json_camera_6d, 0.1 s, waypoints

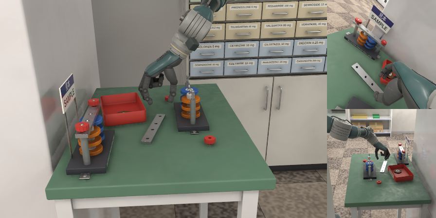R -9 -29 934, 5 93 37, -100 6 -1, 43, tips 15 19 124, 23 76 125, 6 77 125, -10 40 66, -21 39 59. Camera 406, -3 -93 -37
{"arm": {"position": [-0.009, -0.029, 0.934], "rotation": [0.033, 0.370, -0.928, -0.998, 0.058, -0.012], "gripper": 0.043, "thumb": [0.015, 0.019, 0.124], "index": [0.023, 0.076, 0.125], "middle": [0.006, 0.077, 0.125], "ring": [-0.010, 0.040, 0.066], "little": [-0.021, 0.039, 0.059]}}

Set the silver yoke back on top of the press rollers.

{"arm": {"position": [-0.026, 0.012, 0.935], "rotation": [-0.045, 0.375, -0.926, -0.998, 0.020, 0.057], "gripper": 0.035, "thumb": [0.015, 0.026, 0.124], "index": [0.023, 0.072, 0.125], "middle": [0.006, 0.072, 0.125], "ring": [-0.010, 0.040, 0.065], "little": [-0.021, 0.039, 0.058]}}
